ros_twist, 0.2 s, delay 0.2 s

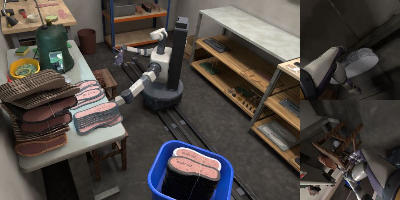R 519 -25 431, -3 95 31, 11 31 -94, 47, tips 15 16 124, 21 78 125, 4 77 125, -12 78 122, -27 80 110. L 611 730 166, 18 16 -97, -73 -64 -24, 96, tips 15 27 114, 21 -121 114, 4 -121 116, -13 -122 112, -28 -115 94. Base. Camera -209 1945 1706, 12 -75 -65, -97 -21 6

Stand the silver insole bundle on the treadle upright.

right_twist: {linear: {x: 0.000, y: 0.000, z: 0.000}, angular: {x: 0.00, y: 0.00, z: 0.00}}
right_gripper: {position: 0.047}
right_thumb: {thumb_x: 0.000, thumb_y: 0.000, thumb_z: 0.000}
right_index: {index_x: 0.000, index_y: 0.000, index_z: 0.000}
right_middle: {middle_x: 0.000, middle_y: 0.000, middle_z: 0.000}
right_ring: {ring_x: 0.000, ring_y: 0.000, ring_z: 0.000}
right_little: {little_x: 0.000, little_y: 0.000, little_z: 0.000}
left_twist: {linear: {x: 0.000, y: -0.001, z: -0.005}, angular: {x: 0.00, y: 0.00, z: 0.00}}
left_gripper: {position: 0.096}
left_thumb: {thumb_x: 0.000, thumb_y: 0.000, thumb_z: 0.000}
left_index: {index_x: 0.000, index_y: 0.000, index_z: 0.000}
left_middle: {middle_x: 0.000, middle_y: 0.000, middle_z: 0.000}
left_ring: {ring_x: 0.000, ring_y: 0.000, ring_z: 0.000}
left_little: {little_x: 0.000, little_y: 0.000, little_z: 0.000}
cmd_vel: {linear: {x: 0.000, y: 0.000}, angular: {z: 0.00}}
